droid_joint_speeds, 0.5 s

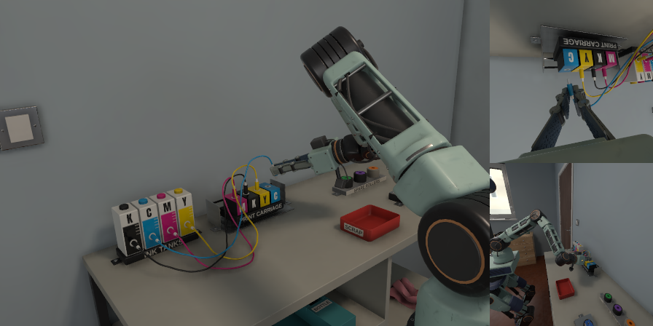R joints 10 55 -42 96 117 81 41, 676 -233 139, 86 37 -35, -44 89 -13, 10. Torso joints 337. Base. Camera -146 447 496, 79 -54 -30, -58 -81 -6

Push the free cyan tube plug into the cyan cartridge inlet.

[0.05, 0.12, 0.25, 0.08, 0.49, 0.03, -0.02, 1.00, -0.001, 0.000, 0.000, 0.000]
